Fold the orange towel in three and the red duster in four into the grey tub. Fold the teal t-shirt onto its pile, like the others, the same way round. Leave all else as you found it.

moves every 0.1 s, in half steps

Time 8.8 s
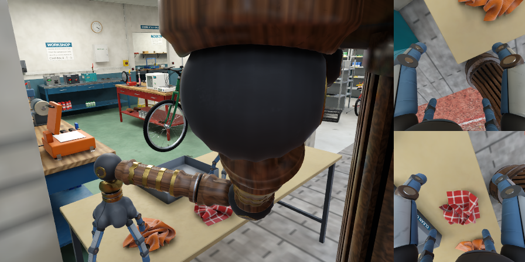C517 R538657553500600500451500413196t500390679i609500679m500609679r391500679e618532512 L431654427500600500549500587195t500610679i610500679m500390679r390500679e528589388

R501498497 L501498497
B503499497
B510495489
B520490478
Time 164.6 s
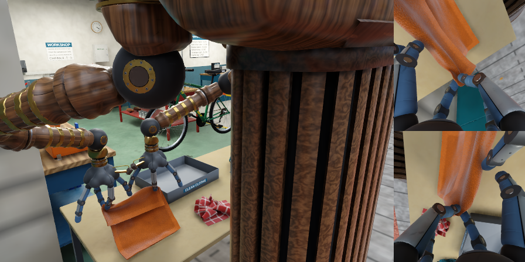C517 R447650520500600500484500599003t500491678i616500677m501514680r384500677e537539553 L402650483500600500575500434001t500508678i615500677m499487681r384500677e371541391

R511450508500498500500 L512450507500522500500
R510450511e507468510 L509450509500522500500e496468515
R507448514500498500500e504464509 L506448513500522500500e498468519
R505448515499498498500 L507448514500522500500e498468519
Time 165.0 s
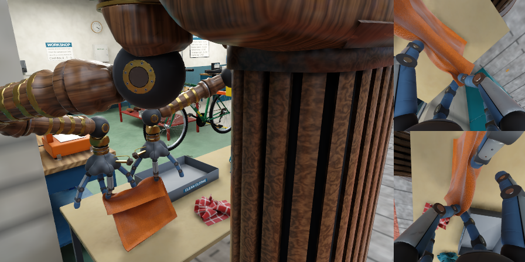C517 R448639522500600500482500598003t500491678i616500677m501514680r384500677e540531556 L404638486500600500563500422001t500508678i615500677m499487681r384500677e370533393

R504448518499496498500 L506448517500522500500e500468522
R502448521 L505448520500522500500e501468524
R501446524500498500500 L503448521499522498500
R502448526500498500500 L503446523500522500500
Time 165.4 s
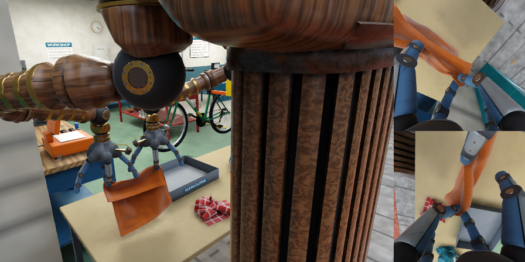C517 R449627527500600500480500598003t500491678i616500677m501514680r384500677e543524558 L405627490500600500548500412001t500508678i615500677m498487681r384500677e370526397

R500446527500496500500 L503446523500522500500
R498450528e504470503 L501448524500520500500
R497452526500498500500e501470502 L501452524500518500500
R497460521 L501460520500516500500
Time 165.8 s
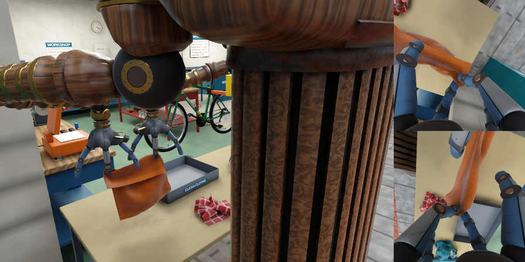C517 R448616533500600500478500598003t500491678i616500677m501514680r384500677e546517559 L405616496500600500534500406001t500508678i615500677m498487681r384500677e370519401

R499470516502498499500 L500470513498512501500
R501480511 L500480509500508500500
hold
hold
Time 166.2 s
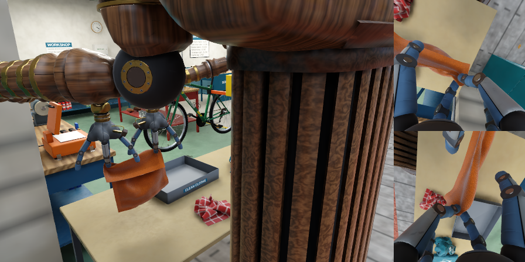C517 R448612536500600500477500597003t500491678i616500677m500514680r384500677e546515559 L405612499500600500528500404001t500508678i615500677m498487681r384500677e371517402

hold
hold
hold
R501500497 L501500497
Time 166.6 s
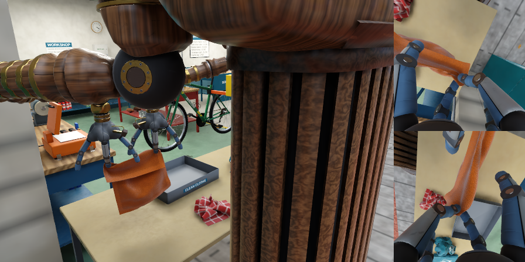C517 R448612536500600500477500597003t500491678i616500677m500514680r384500677e546515559 L405612499500600500528500404001t500508678i615500677m498487681r384500677e371518402

hold
hold
hold
hold
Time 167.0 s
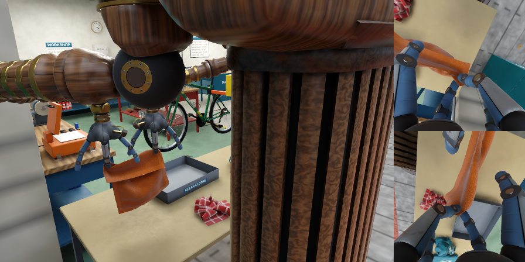C517 R447612536501600500477500597003t500491678i616500677m500514680r384500677e546515559 L405612499500600500528500404001t500508678i615500677m498487681r384500677e371518402

hold
B500497500
B501491501
B502483501
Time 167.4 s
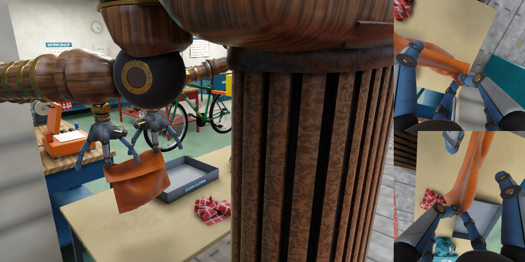C517 R448612537501600500477500597003t500491678i616500677m500514680r384500677e547515560 L405612499500600500528500404001t500508678i615500677m498487681r384500677e372518403

B503475502
B503468502
L508498503 B504461502
B505454502
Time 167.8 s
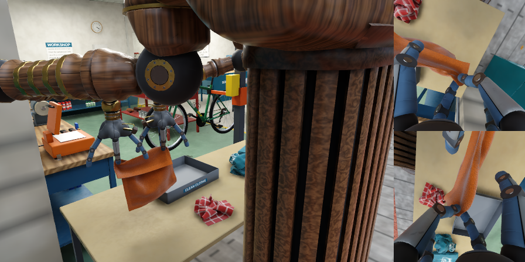C517 R457612547501600500476500597003t500491678i616500677m500514680r384500677e555515570 L414612509500600500528500404001t500508678i615500677m498487681r384500677e381518413

B506449504
L502498499498500501500 B506446504
B506442504
B506439504
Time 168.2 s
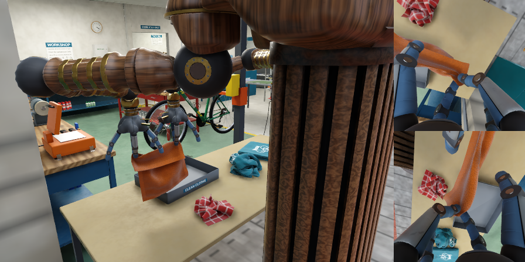C517 R471612564501600500475500597003t500491678i616500677m500514680r384500677e569515588 L429612525500600500529500404001t500508678i615500677m498487681r384500677e397518429

B507437504
B507437503
B507437504
B507439504
